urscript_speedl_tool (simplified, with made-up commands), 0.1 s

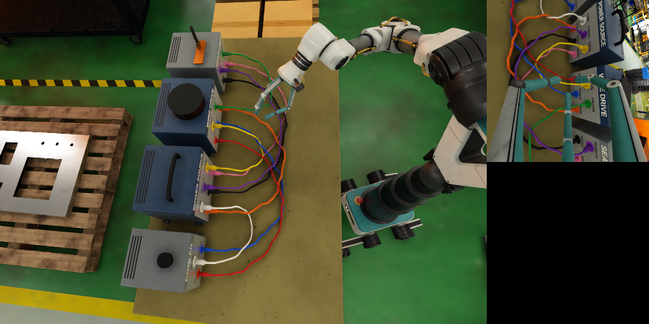R -40 877 483, -62 66 -42, -76 -38 53, 34, tips 0 -24 199, 20 11 199, -20 12 199. Base. Camera 1089, -11 94 32, 99 12 0

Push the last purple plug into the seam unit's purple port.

speedl(in_tool([0.000, 0.000, 0.000, 0.00, 0.00, 0.00]), a=5)
rq_move(205)
set_thumb([0.000, 0.000, 0.000])
set_index([0.000, 0.000, 0.000])
set_middle([0.000, 0.000, 0.000])
set_base([0.000, 0.000, 0.00])
